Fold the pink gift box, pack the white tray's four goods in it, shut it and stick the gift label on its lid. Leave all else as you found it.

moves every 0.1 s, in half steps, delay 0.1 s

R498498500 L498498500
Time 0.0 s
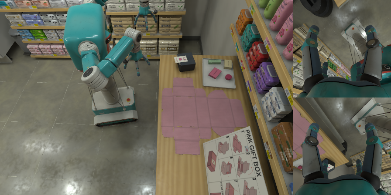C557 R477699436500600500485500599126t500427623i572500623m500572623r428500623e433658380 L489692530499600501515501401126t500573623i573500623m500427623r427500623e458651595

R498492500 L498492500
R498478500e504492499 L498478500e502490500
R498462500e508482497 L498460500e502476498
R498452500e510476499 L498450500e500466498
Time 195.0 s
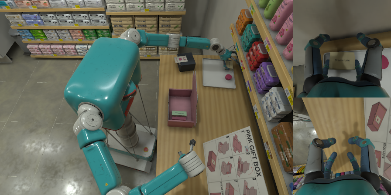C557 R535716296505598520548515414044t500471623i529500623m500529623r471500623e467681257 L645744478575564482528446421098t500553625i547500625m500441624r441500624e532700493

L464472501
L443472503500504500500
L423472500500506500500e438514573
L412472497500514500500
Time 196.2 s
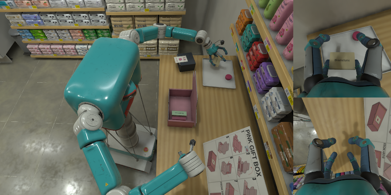C557 R534716296505598520548515414044t500471623i529500623m500529623r471500623e467681257 L618733477570564469513446417098t500553625i547500625m500441624r441500624e512699518

L414448479500542500500
L393448472500550500500e443464551
L387462470500552500500e442476541
L383474467500552500500e441482535
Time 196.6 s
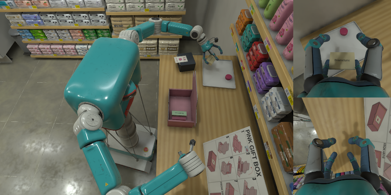C557 R534716296505598520548515414044t500471623i529500623m500529623r471500623e467681257 L600724472558564450488446417098t500553625i547500625m500441624r441500624e500692529

L381480465500550500500e444488529
L382486461500550500500
L385492453502548502500
L388496444504548502500
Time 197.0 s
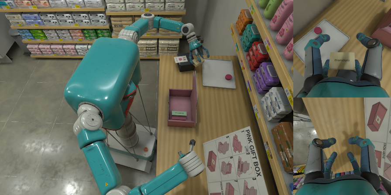C557 R534716296505598520548515414044t500471623i529500623m500529623r471500623e467681257 L574720463536564432458446427098t500553625i547500625m500441624r441500624e490690534

L388498431504548502500
L399500421502544502500
L416502411504540502500
L444500400506534501500
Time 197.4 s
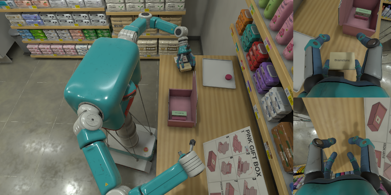C557 R534716296505598520548515414044t500471623i529500623m500529623r471500623e467681257 L550720447511566425436447444098t500553625i547500625m500441624r441500624e491691533

L467500391506528501500
L478500384506522501500
L483502377506518499500
L488506371506510499500
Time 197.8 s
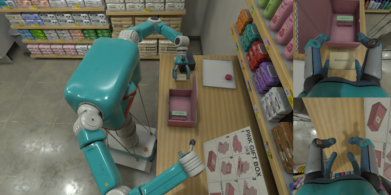C557 R535716296505598520548515414044t500471623i529500623m500529623r471500623e467681257 L543721422495570428426449455098t500553625i547500625m500441624r441500624e511698520

L492512372506502501500e582548391
L493524392504500499500
L494540419504500499500
L496562449
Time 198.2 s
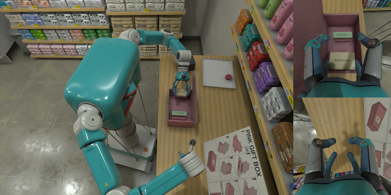C557 R535716296505598520548515414044t500471623i529500623m500529623r471500623e467680257 L541726397493573432424452456098t500553625i547500625m500441624r441500624e525707499

L498576471502498500500
L500572488
L498556498
L498536502
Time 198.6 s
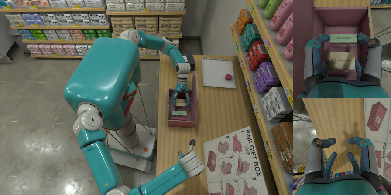C557 R534716296505598520548515414044t500471623i529500623m500529623r471500623e467681257 L541742391494574433425452454098t500553625i547500625m500441624r441500624e522714495

L498522500
hold
L500504502
hold
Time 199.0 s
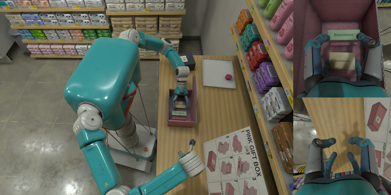C557 R534716296505598520548515414044t500471623i529500623m500529623r471500623e467680257 L540746391494574433425453454097t500553625i547500625m500442624r441500624e521715495

L500504502500500500500
L500498500
hold
hold
hold
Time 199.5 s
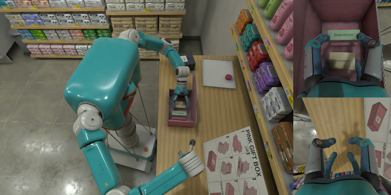C557 R534716296505598520548515414044t500471623i529500623m500529623r471500623e467681257 L540746391494574433425453454097t500553625i547500625m500442624r441500624e521715495

L498498500
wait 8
Lt500501500i501500500m500511501r511500501
Lt500505500i507500500m500504501r505500501
Lt500510499i515500499m500497500r497500500
Lt500511498i517500498m500494499r494500499
Lm500494499r494500499
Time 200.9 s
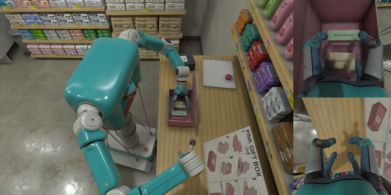C557 R534716296505598520548515414044t500471623i529500623m500529623r471500623e467681257 L540746390494574433425453454109t500561624i558500625m500439624r438500624e521715495

Lt500504499m500494499r494500499
Lm500498500r498500500
hold
Lm500501500
hold
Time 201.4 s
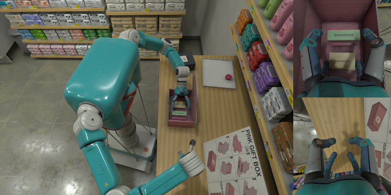C557 R534716296505598520548515414044t500471623i529500623m500529623r471500623e467680257 L540746390494574433425453454117t500565623i565500623m500435623r434500623e521715495

L498494502
L498490502
L500476504
L499450508
L498424518
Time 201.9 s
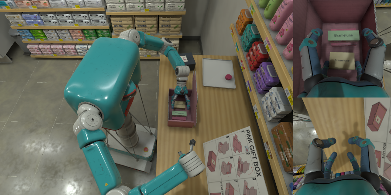C557 R534716296505598520548515414044t500471623i529500623m500529623r471500623e467681257 L540742391494574433425453454117t500565623i565500623m500435623r434500623e522713496

L496406532
L496418534
L498458520
hold
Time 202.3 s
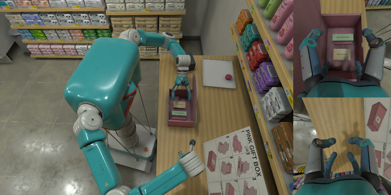C557 R534716296505598520548515414044t500471623i529500623m500529623r471500623e467680257 L540726397494574433425453454117t500565623i565500623m500435623r434500623e525705501

hold
hold
hold
L501488559t500492500i493500500m500507500r507500500
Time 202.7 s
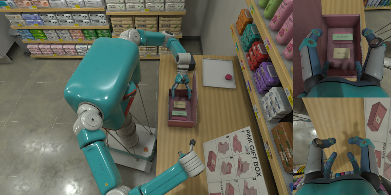C557 R534716296505598520548515414044t500471623i529500623m500529623r471500623e467681257 L540725397494574433425453454117t500565623i565500623m500435623r434500623e525705501

L502482615t500488500i489500500m500512500r512500500
L503484639500498500500t500489500i489500500m500512500r511500500
L509490638500492500500t500493500i489500500m500511500r511500500
L516494633500482500500t500496500i496500500m500505500r504500500e400438588
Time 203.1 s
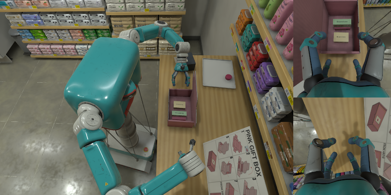C557 R534716296505598520548515414044t500471623i529500623m500529623r471500623e467680257 L542723425496574433426452452092t500553623i553500623m500447623r446500623e508693524

L524496628502472500500t500496500i496500500m500504500r504500500e402440570
L544498614502464500500t500505500i497500500m500503500r503500500e423446549
L568500597500456500500t500500501i490500500m500510500r510500500e452462526
L601502575500448500500t500497500i498500500m500501500r502500500e491488505
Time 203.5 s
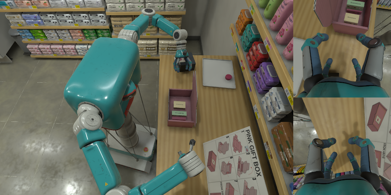C557 R534716296505598520548515414044t500471623i529500623m500529623r471500623e467681257 L553723451514574434442452434088t500554623i548500623m500453623r452500623e492682535

L626506556500442500500i496500500m500504500r504500500e526506489
L631510533498440498500i503500500m500496500r497500500e547524476
L627514512498440498500
L629520500498438498500
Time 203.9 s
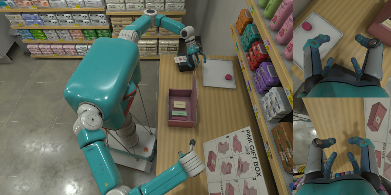C557 R534716296505598520548515414044t500471623i529500623m500529623r471500623e467681257 L581726459541574446476452416082t500549623i547500624m500453623r453500623e500686530

L634526495498438498500
L635532487498440498500
L633536481500444498500
L622536477500454498500
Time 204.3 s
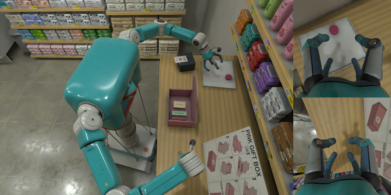C557 R534716296505598520548515414044t500471623i529500623m500529623r471500623e467681257 L612733458561573469515452414083t500548623i548500624m500452623r452500623e518697514

L606536475500468498500
L584532476
L562524475500496498500
L534512484
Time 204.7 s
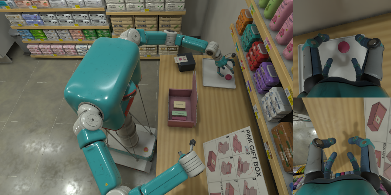C557 R535716296505598520548515414044t500471623i529500623m500529623r471500623e467681257 L631741453565573478527451417083t500548623i548500624m500452623r452500623e530701496

L511502493
L500496498
hold
hold
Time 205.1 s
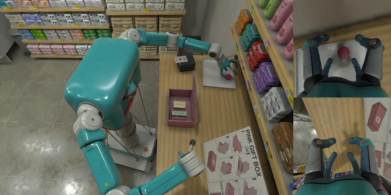C557 R534716296505598520548515414044t500471623i529500623m500529623r471500623e467681257 L633741452565573478526451417083t500548623i548500624m500452623r452500623e531701494

hold
L505510493
L514522488
L517526490
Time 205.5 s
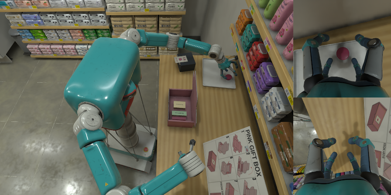C557 R534716296505598520548515414044t500471623i529500623m500529623r471500623e467681257 L635744451565573478526451417083t500548623i548500624m500452623r452500623e533701491

L515524494
L508514497
L502506498
L500500500
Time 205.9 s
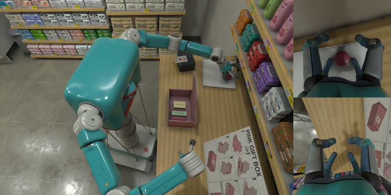C557 R535716296505598520548515414044t500471623i529500623m500529623r471500623e467681257 L637748450565573478526451417083t500548623i548500624m500452623r452500623e534702487

hold
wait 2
Lt500492500i492500500m500508500r508500500
Lt500488500i488500500m500512500r511500500
Lt500488500m500512500r512500500
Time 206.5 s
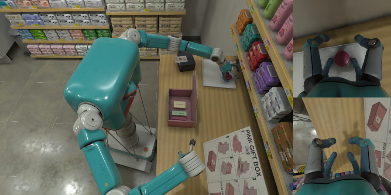C557 R535716296505598520548515414044t500471623i529500623m500529623r471500623e467681257 L637748450565573478526452417072t500542623i543500624m500457623r457500623e534702486

Lt500498500i497500500m500502500r502500500
Lt500495499i492500498m500508498r508500498
Lt500493498i488500497m500512497r513500497
Lt500491498i487500497m500515497r515500497
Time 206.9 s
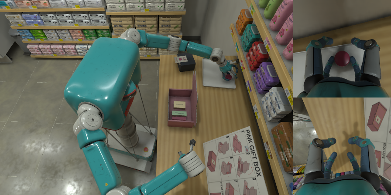C557 R535716296505598520548515414044t500471623i529500623m500529623r471500623e467681257 L637748450565573478526452417058t500534622i533500622m500463623r463500623e534702486

Lm500513497r513500497
hold
Lt500504502i508500503m500503501r503500501
Lr504500501
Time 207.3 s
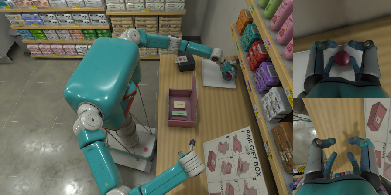C557 R535716296505598520548515414044t500471623i529500623m500529623r471500623e467681257 L637748450565573478526452417053t500530622i526500621m500463623r463500623e534702486

Li508500502m500505500
Lr506500499
Li501500500m500507499r507500499
Lm500507499
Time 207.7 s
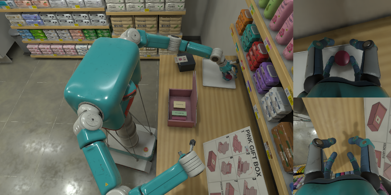C557 R535716296505598520548515414044t500471623i529500623m500529623r471500623e467681257 L637748450565573478526452417057t500533623i534500623m500462624r463500624e534702486

Lm500508499r508500499
Lm500509499r509500498
L498494502t500498499i497500499m500506498r506500498
L496492501t500494498i492500498m500510497r510500497
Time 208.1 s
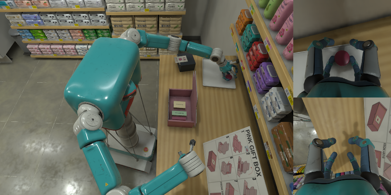C557 R535716296505598520548515414044t500471623i529500623m500529623r471500623e467681257 L637748450565573478526452417057t500533623i533500623m500463624r463500624e534702487

L490480503t500491498i487500497m500515496r515500496
L479464507t500491498i488500497m500516496r517500496
L456454517500506500500
L424452525500516500500t500498499r515500496e453498585
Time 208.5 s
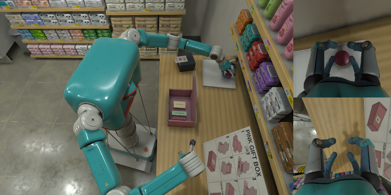C557 R535716296505598520548515414044t500471623i529500623m500529623r471500623e467681257 L632742452565573477525451416046t500523621i521500620m500464623r464500623e531701494

L401450530502524500500t500507502i510500503m500507500r506500500e437492599
L391448531502528500500m500508500r507500500
L384450528500532502500m500509499r509500499
L378454523500538502500m500511499r511500499
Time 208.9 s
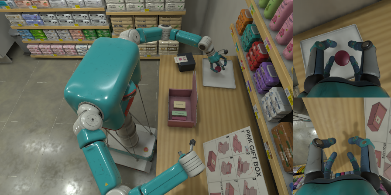C557 R535716296505598520548515414044t500471623i529500623m500529623r471500623e467681258 L609731458559573465508452413053t500530623i529500623m500463624r463500624e516696516

L373460516500546500500m500512498r512500498
L368468508500554500500m500513497r513500497
L369478500500558500500m500514497r514500497e427452551
L374486492500560502500m500515496r515500496e437468536
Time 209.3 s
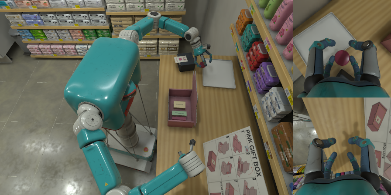C557 R534716296505598520548515414044t500471623i529500623m500529623r471500623e467681258 L580725460542573446475452416053t500530623i531500623m500464624r463500624e499684531

L378490477500562502500m500516496r516500496e451484524
L377494454500560500500r517500496
L388498431500554500500m500517495r518500495
L410498412500548502500m500518495
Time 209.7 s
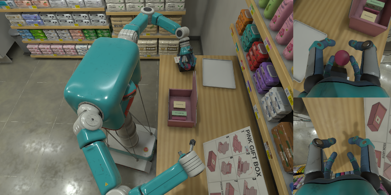C557 R534716296505598520548515414044t500471623i529500623m500529623r471500623e467680257 L553724450515573434441452434053t500530623i531500623m500464624r464500624e492682535

L439498396498542502500m500519494r519500494
L464498383498536500500m500520494r520500494
L478500372500526500500m500521494r521500494
L484500367500516500500m500521493r522500493
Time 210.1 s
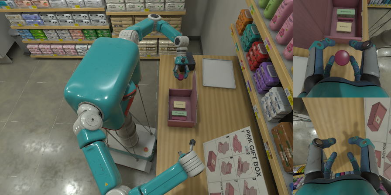C557 R534716296505598520548515414044t500471623i529500623m500529623r471500623e467680257 L543724425496573432426452453052t500530623i531500623m500464624r464500624e509693523

L488504370m500522493r523500493
L491512378m500523492r524500492
L492530404m500524492
L494550437498500500500r525500491
